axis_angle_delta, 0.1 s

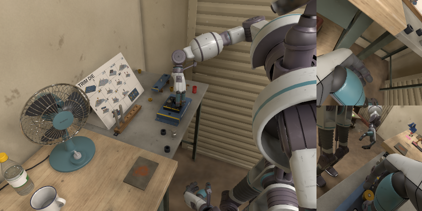R 421 -385 933, 0 0 -100, -21 98 0, 24, tips 19 35 153, 35 79 154, 7 79 154. L 220 25 778, -20 -90 -39, -87 -2 49, 40, tips 21 -27 153, 30 -88 155, 6 -88 154. Base. Camera 211 596 1695, 26 -74 -62, -95 -31 -4

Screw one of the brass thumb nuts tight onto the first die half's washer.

right position: 0.0 0.0 0.4; rotation: -0.17 -0.08 0.98 2.7; gripper: 4.4; thumb: 0.2 -1.0 0.0; index: -0.1 1.0 0.1; middle: 0.2 1.1 0.0
left position: 0.0 0.0 0.0; thumb: -0.1 0.0 0.0
base: 0.0 0.0 0.0
